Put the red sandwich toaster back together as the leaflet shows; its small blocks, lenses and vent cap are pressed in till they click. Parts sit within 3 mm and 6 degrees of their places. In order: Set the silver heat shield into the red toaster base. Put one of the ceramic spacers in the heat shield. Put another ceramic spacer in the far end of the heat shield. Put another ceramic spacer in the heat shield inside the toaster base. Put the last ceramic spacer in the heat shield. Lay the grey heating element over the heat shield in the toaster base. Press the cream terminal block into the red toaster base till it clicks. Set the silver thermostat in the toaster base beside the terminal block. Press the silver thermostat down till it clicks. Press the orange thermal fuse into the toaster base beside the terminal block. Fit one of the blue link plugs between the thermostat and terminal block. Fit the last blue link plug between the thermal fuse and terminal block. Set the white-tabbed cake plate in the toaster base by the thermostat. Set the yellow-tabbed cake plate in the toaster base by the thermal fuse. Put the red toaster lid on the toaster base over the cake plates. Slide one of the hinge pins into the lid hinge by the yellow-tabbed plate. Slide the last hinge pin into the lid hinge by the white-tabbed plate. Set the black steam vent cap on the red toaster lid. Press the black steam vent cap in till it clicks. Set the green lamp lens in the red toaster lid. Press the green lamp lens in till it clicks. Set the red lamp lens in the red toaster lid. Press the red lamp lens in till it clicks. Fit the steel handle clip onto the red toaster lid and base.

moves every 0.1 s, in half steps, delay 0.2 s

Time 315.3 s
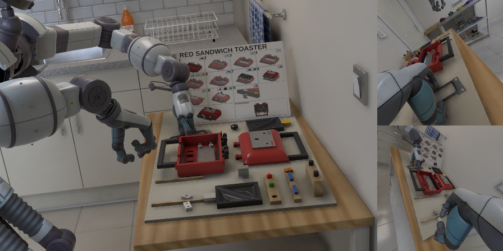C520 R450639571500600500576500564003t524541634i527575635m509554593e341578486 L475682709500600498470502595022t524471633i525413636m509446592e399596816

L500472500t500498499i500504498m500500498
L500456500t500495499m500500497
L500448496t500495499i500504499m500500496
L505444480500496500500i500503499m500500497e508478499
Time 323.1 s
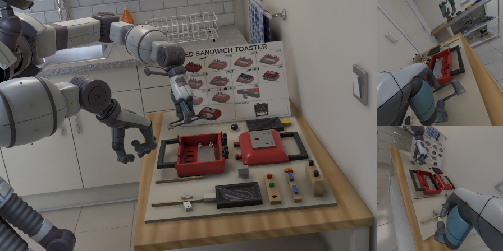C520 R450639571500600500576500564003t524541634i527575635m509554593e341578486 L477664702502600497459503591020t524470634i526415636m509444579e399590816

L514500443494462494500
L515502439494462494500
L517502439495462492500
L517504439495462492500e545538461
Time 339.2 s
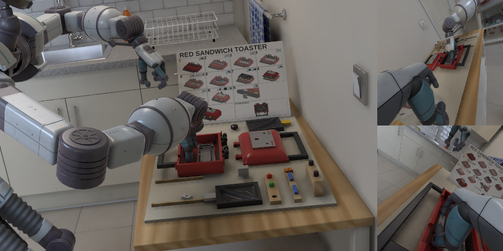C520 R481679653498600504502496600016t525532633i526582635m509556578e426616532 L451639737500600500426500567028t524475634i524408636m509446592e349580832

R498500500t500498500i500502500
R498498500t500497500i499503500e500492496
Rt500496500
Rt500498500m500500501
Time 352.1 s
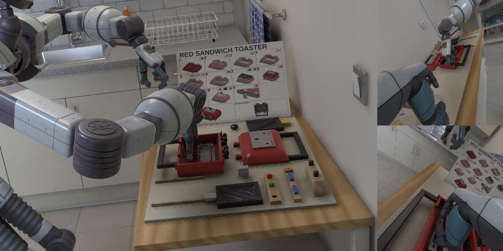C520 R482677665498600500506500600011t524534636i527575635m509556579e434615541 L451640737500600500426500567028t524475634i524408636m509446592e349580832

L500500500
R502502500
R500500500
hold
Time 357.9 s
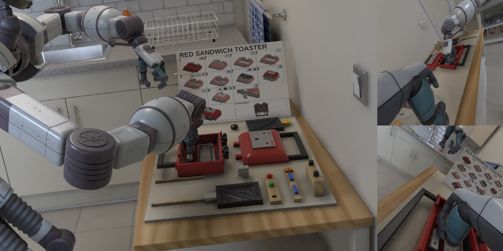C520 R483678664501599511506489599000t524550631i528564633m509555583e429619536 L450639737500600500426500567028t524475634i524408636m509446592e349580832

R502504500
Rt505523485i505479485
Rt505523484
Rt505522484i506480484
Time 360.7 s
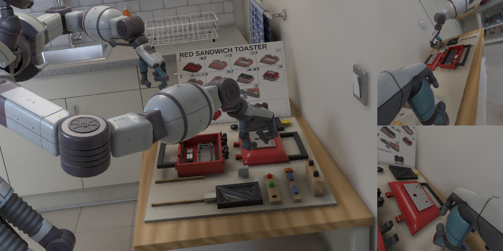C520 R539663624508599505589490544012t524535633i526582635m509554593e429608531 L451640737500600500426500567028t524475634i524408636m509446592e349580832

R549532468498530498500
R544542471498520498500
R529552482
R515548491
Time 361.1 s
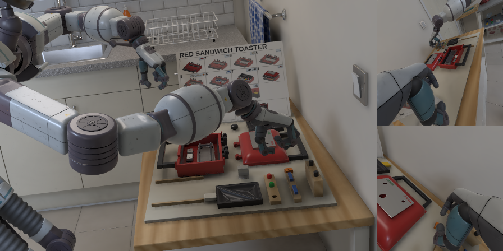C520 R551667615509600503598491520012t524535633i526582635m509554593e432610536 L451640737500600500426500567028t524475634i524408636m509446592e349580832

R502530496
R500510500
hold
hold
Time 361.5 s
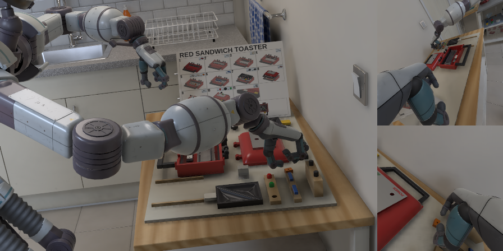C520 R555676612509600502598490516012t524535633i526582635m509554593e433614539 L451640737500600500426500567028t524475634i524408636m509446592e349580832

hold
R500510502500502500500
R502518504498504498500
R502522504
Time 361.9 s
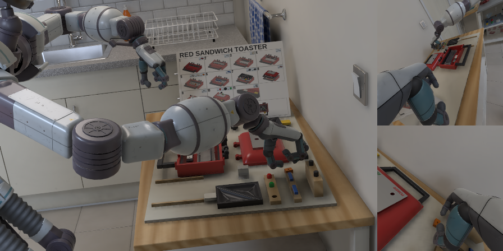C520 R555676613510600502598490516012t524535633i526582635m509554593e433614539 L451640737500600500426500567028t524475634i524408636m509446592e349580832

R500518502
R500512498
hold
R500500500
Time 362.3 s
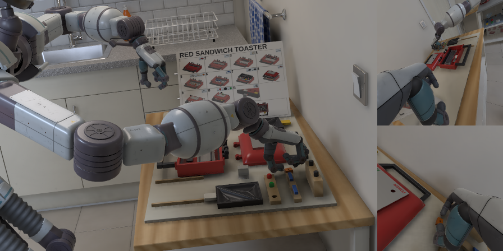C520 R556680613511599501598489514012t524535633i526582635m509554593e433616541 L451640737500600500426500567028t524475634i524408636m509446592e349580832

hold
Ri499499500
Rt500504500i500496500
Ri500496500
Ri500495500
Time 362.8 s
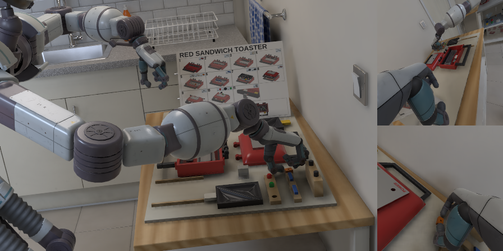C520 R556680613511599501598489515012t524535633i526581635m509554593e433617541 L451640737500600500426500567028t524475634i524408636m509446592e349580832

Rt500502500i500495500
Ri501495500
Rt500497500i500499500
Rt501503498i501496497m500500498
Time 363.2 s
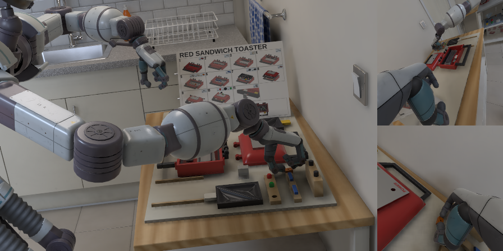C520 R556680613511599501598489515006t524539633i526576635m509554593e433617541 L451640737500600500426500567028t524475634i524408636m509446592e349580832

Rt501509496i501492495m500499496
Rt501514495i502487494
R500498500t501514494m500500496
R500488500m500500496
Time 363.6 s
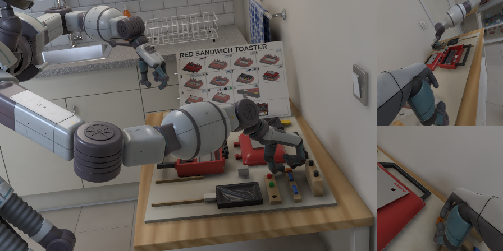C520 R556680613511599501598489515006t524538633i527575635m509554590e433617541 L451640737500600500426500567028t524475634i524408636m509446592e349580832

R500472500t502515494m500500496e502482494
R500454500m500500496e505474492
R496444500t502515493m500500496e503472490
R479438506500496502500e495474482
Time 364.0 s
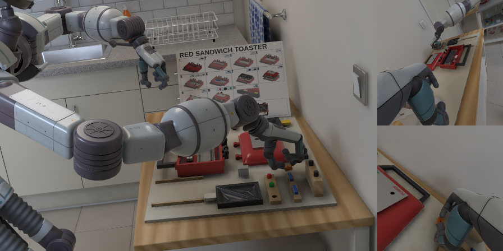C520 R556676613511599501598489515005t524538634i527574635m509553585e433615540 L451640737500600500426500567028t524475634i524408636m509446592e349580832

R461438515500492502500m500500496e488474473
R453458517500480500500e482480469
R451478516500468500500e478486468
R447494518500462502500m500502499e476492468
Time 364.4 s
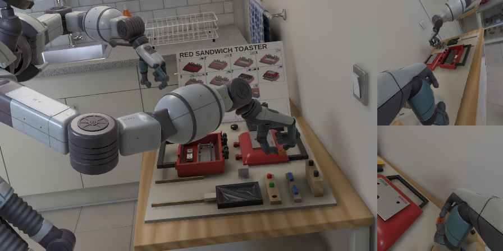C520 R550663615511599501598489519005t524538634i527574635m509554581e432609536 L451640737500600500426500567028t524475634i524408636m509446592e349580832

R440498522502460502500e478492470
R434500525502460502500e474494470
R430500527500460502500e476494472
R428502525500460502500e478496474
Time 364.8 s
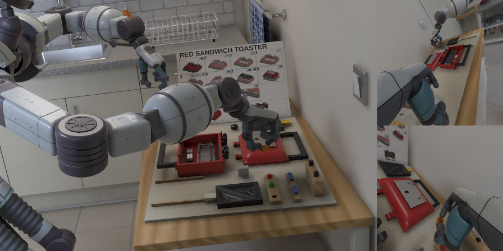C520 R538661620510599504589489545006t524538634i527574635m509555579e427607529 L451640737500600500426500567028t524475634i524408636m509446592e349580832

R428504527502460502500e478498476
R430502527502462502500
R430502527502462502500
R430502525502460502500
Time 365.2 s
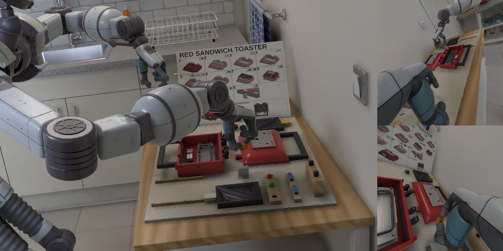C520 R523661626509599506572490568006t524538634i527574635m509556579e422606523 L451640737500600500426500567028t524475634i524408636m509446592e349580832

R430500527500460502500
R428502527500460502500e492500493
R430502527500460502500e492502493
R430502525502460502500e496506498
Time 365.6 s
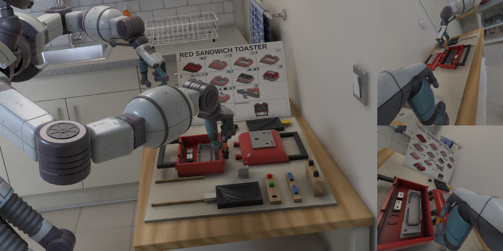C520 R508661632507599508550490586006t524538634i527574635m509556579e419607521 L451640737500600500426500567028t524475634i524408636m509446592e349580832

R432506525502460502500
R440510524500462502500
R446516522500462502500
R450530520500470502500
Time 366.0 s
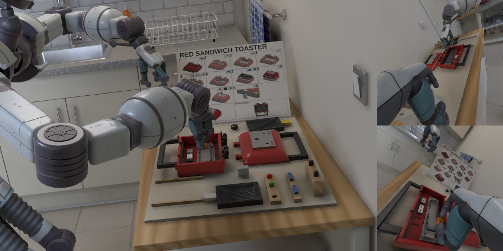C520 R493662637504599510524490597006t524538634i527574635m509556579e417607519 L451640737500600500426500567028t524475634i524408636m509446592e349580832

R457544517500480502500
R471550512500490502500e498520506
R486546505e498514504
R494530502
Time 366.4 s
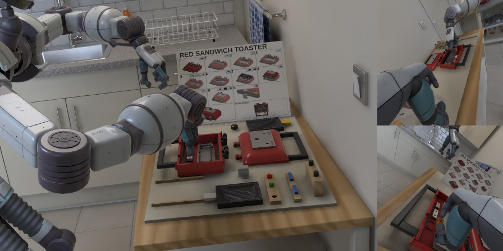C520 R483669641502600510505490599006t524538634i527574635m509556579e418612521 L451640737500600500426500567028t524475634i524408636m509446592e349580832

hold
hold
hold
hold
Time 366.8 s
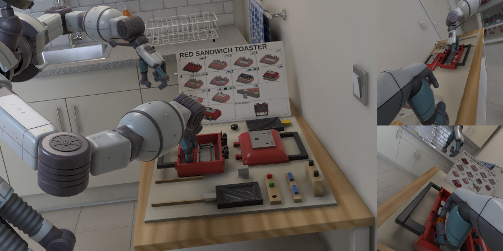C520 R482674641501600510504490599006t524538634i527574635m509556579e417614521 L451640737500600500426500567028t524475634i524408636m509446592e349580832

R502504500500502504500
R502508500498504506500
R500510502498504506500
R498508502498504504500
hold
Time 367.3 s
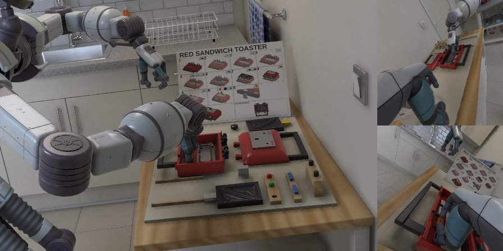C520 R482675641499600509506491599006t524538634i527574635m509556579e418614522 L451640737500600500426500567028t524475634i524408636m509446592e349580832

hold
hold
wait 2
R500500500498502500500t503522488i504481489
R500500500492504499500t504527485i505476486
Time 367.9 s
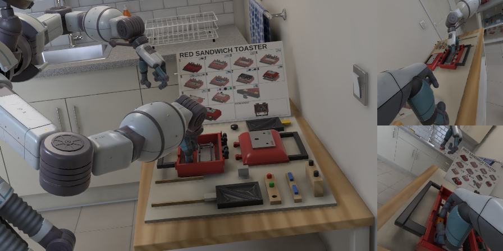C520 R482676641498600508508492599006t524538634i527574635m509556579e418614522 L451640737500600500426500567028t524475634i524408636m509446592e349580832

R500502500492504499500t504527484i505476485
R500504502494502500500t505529484i506475485
R498506500t505529483i505475484
R500508500
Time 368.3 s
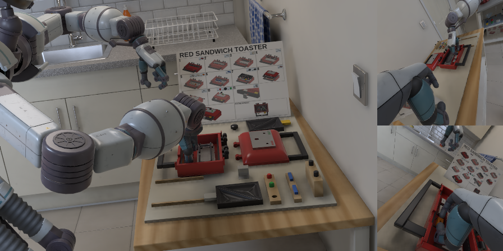C520 R482676641498600504510496599006t524538634i527574636m509556579e419613523 L451640737500600500426500567028t524475634i524408636m509446592e349580832

R500510498
R500510500
R500514500
R500518500
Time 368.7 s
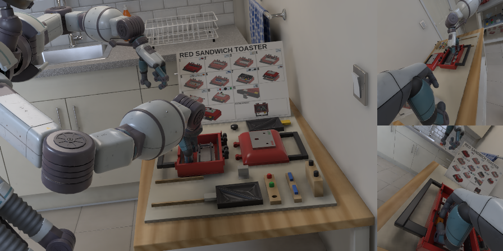C520 R481677641498600503510497599006t524538634i527574636m509556579e419614523 L451640737500600500426500567028t524475634i524408636m509446592e349580832

R500522500
R500526500500500502500t504528484i505474483m500500499
R500530500
R500534500
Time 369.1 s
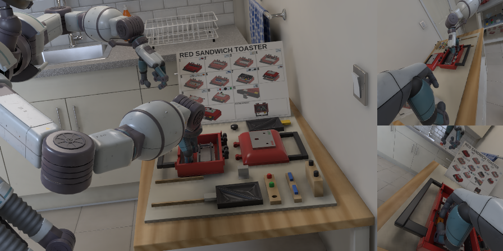C520 R482678641499600503510497599006t524538634i527574636m509556579e419614523 L451640737500600500426500567028t524475634i524408636m509446592e349580832

R500538500
R498540498
R498542498
hold
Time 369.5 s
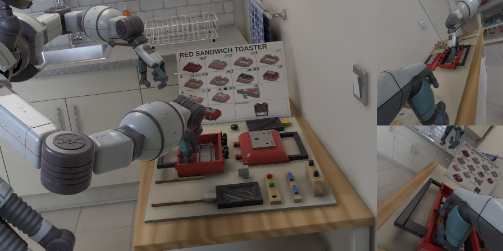C520 R482678642499600504511496599007t524537633i528574635m509556578e419614524 L450640737500600500426500567028t524475634i524408636m509446592e349580832

R504504500500500500500
hold
L504500500
R504506500 L500500500
hold
